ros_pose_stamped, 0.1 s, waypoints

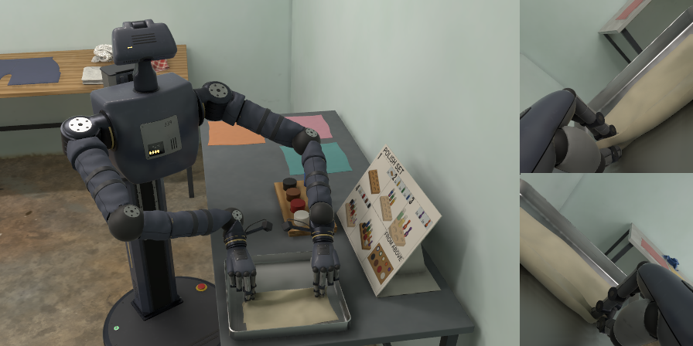R 568 2 28, 30 -17 -94, 88 -33 34, 0, tips 11 39 123, 25 45 124, 6 53 124, -10 43 56, -22 42 51. L 674 170 29, 30 -17 -94, -72 60 -34, 0, tips 17 -34 124, 24 -48 125, 8 -47 126, -10 -43 56, -22 -42 51. Base. Camera 1489 -616 1070, -70 50 -50, 59 81 -1
right_pose: {position: {x: 0.5684, y: 0.0024, z: 0.0279}, orientation: {x: 0.811, y: 0.558, z: 0.078, w: 0.156}}
right_gripper: {position: 0.0000}
right_thumb: {thumb_x: 0.0114, thumb_y: 0.0393, thumb_z: 0.1235}
right_index: {index_x: 0.0246, index_y: 0.0449, index_z: 0.1239}
right_middle: {middle_x: 0.0058, middle_y: 0.0533, middle_z: 0.1240}
right_ring: {ring_x: -0.0097, ring_y: 0.0428, ring_z: 0.0562}
right_little: {little_x: -0.0219, little_y: 0.0416, little_z: 0.0508}
left_pose: {position: {x: 0.6743, y: 0.1701, z: 0.0292}, orientation: {x: -0.424, y: 0.889, z: -0.142, w: 0.100}}
left_gripper: {position: 0.0000}
left_thumb: {thumb_x: 0.0168, thumb_y: -0.0343, thumb_z: 0.1245}
left_index: {index_x: 0.0238, index_y: -0.0484, index_z: 0.1251}
left_middle: {middle_x: 0.0078, middle_y: -0.0472, middle_z: 0.1258}
left_ring: {ring_x: -0.0101, ring_y: -0.0430, ring_z: 0.0558}
left_little: {little_x: -0.0220, little_y: -0.0422, little_z: 0.0507}
base: {forward: 0.0000, left: 0.0000, turn_left: 0.000}

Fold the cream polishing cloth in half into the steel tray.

right_pose: {position: {x: 0.5616, y: 0.0053, z: 0.0278}, orientation: {x: 0.811, y: 0.559, z: 0.078, w: 0.156}}
right_thumb: {thumb_x: 0.0173, thumb_y: 0.0582, thumb_z: 0.1152}
right_index: {index_x: 0.0203, index_y: 0.0371, index_z: 0.1204}
right_middle: {middle_x: 0.0054, middle_y: 0.0459, middle_z: 0.1206}
right_ring: {ring_x: -0.0107, ring_y: 0.0425, ring_z: 0.0557}
right_little: {little_x: -0.0215, little_y: 0.0414, little_z: 0.0510}
left_pose: {position: {x: 0.6702, y: 0.1726, z: 0.0289}, orientation: {x: -0.424, y: 0.889, z: -0.142, w: 0.099}}
left_thumb: {thumb_x: 0.0178, thumb_y: -0.0567, thumb_z: 0.1162}
left_index: {index_x: 0.0204, index_y: -0.0392, index_z: 0.1211}
left_middle: {middle_x: 0.0044, middle_y: -0.0367, middle_z: 0.1198}
left_ring: {ring_x: -0.0102, ring_y: -0.0427, ring_z: 0.0558}
left_little: {little_x: -0.0211, little_y: -0.0404, little_z: 0.0522}
base: {forward: 0.0008, left: 0.0000, turn_left: -0.001}
